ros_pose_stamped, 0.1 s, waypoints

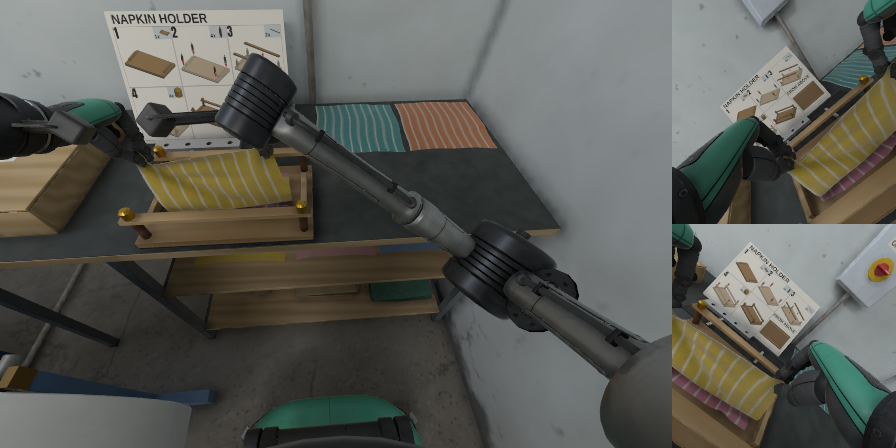R 538 87 179, 27 4 -96, 95 14 27, 0, tips 15 40 125, 25 48 125, 8 49 127, -10 43 56, -22 42 51. L 533 295 175, 27 -5 -96, -95 14 -27, 0, tips 15 -40 125, 24 -48 125, 7 -50 127, -10 -43 56, -22 -42 51. Base. Head -4 44. Camera 144 -6 468, 61 -5 -79, -7 -100 1
right_pose: {position: {x: 0.5377, y: 0.0871, z: 0.1788}, orientation: {x: 0.649, y: 0.749, z: 0.105, w: 0.089}}
right_gripper: {position: 0.0000}
right_thumb: {thumb_x: 0.0155, thumb_y: 0.0400, thumb_z: 0.1250}
right_index: {index_x: 0.0252, index_y: 0.0478, index_z: 0.1249}
right_middle: {middle_x: 0.0082, middle_y: 0.0494, middle_z: 0.1266}
right_ring: {ring_x: -0.0104, ring_y: 0.0427, ring_z: 0.0559}
right_little: {little_x: -0.0219, little_y: 0.0419, little_z: 0.0507}
left_pose: {position: {x: 0.5329, y: 0.2955, z: 0.1750}, orientation: {x: -0.646, y: 0.751, z: -0.108, w: 0.084}}
left_gripper: {position: 0.0000}
left_thumb: {thumb_x: 0.0154, thumb_y: -0.0399, thumb_z: 0.1254}
left_index: {index_x: 0.0242, index_y: -0.0485, index_z: 0.1251}
left_middle: {middle_x: 0.0071, middle_y: -0.0498, middle_z: 0.1269}
left_ring: {ring_x: -0.0100, ring_y: -0.0431, ring_z: 0.0557}
left_little: {little_x: -0.0219, little_y: -0.0420, little_z: 0.0512}
base: {forward: 0.0000, left: 0.0000, turn_left: 0.000}
head: {pan: -0.070, tilt: 0.768}

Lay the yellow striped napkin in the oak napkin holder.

right_pose: {position: {x: 0.5277, y: 0.0878, z: 0.1688}, orientation: {x: 0.649, y: 0.749, z: 0.102, w: 0.087}}
right_gripper: {position: 0.0004}
right_thumb: {thumb_x: 0.0178, thumb_y: 0.0646, thumb_z: 0.1148}
right_index: {index_x: 0.0204, index_y: 0.0369, index_z: 0.1206}
right_middle: {middle_x: 0.0043, middle_y: 0.0361, middle_z: 0.1188}
right_ring: {ring_x: -0.0106, ring_y: 0.0423, ring_z: 0.0560}
right_little: {little_x: -0.0211, little_y: 0.0411, little_z: 0.0514}
left_pose: {position: {x: 0.5230, y: 0.2962, z: 0.1650}, orientation: {x: -0.646, y: 0.752, z: -0.101, w: 0.077}}
left_thumb: {thumb_x: 0.0173, thumb_y: -0.0645, thumb_z: 0.1155}
left_index: {index_x: 0.0204, index_y: -0.0382, index_z: 0.1207}
left_middle: {middle_x: 0.0047, middle_y: -0.0368, middle_z: 0.1196}
left_ring: {ring_x: -0.0099, ring_y: -0.0427, ring_z: 0.0558}
left_little: {little_x: -0.0210, little_y: -0.0407, little_z: 0.0524}
base: {forward: 0.0006, left: 0.0000, turn_left: 0.000}
